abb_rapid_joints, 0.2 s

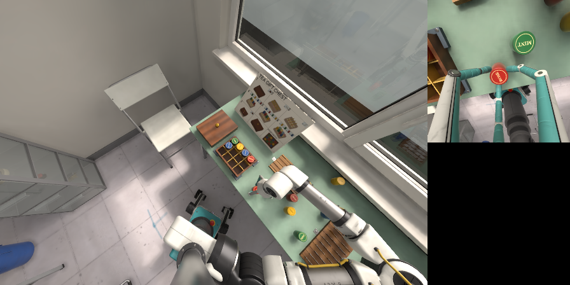R joints 133 56 -116 130 -80 79 47, 413 -170 47, 0 0 -100, -93 -37 0, 42, tips 0 -26 200, 24 14 200, -24 14 200. Torso joints 160. Base. Camera 260 20 906, 31 18 -93, 49 -87 -1
MoveAbsJ [133.4,55.8,-116.1,129.6,-79.8,78.8,47.4], vmax, fine, tool0;
g_MoveTo 41.9;
Set_thumb [0.0,-26.4,200.0];
Set_index [23.7,13.5,199.7];
Set_middle [-24.5,14.2,199.7];
Set_torso [160.3];
Set_base [0.0,0.0,0.0];

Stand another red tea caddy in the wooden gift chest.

g_MoveTo 23.9;
Set_thumb [0.0,-12.4,196.0];
Set_index [6.7,4.6,194.7];
Set_middle [-8.5,5.2,194.7];
Set_base [0.1,0.1,0.0];
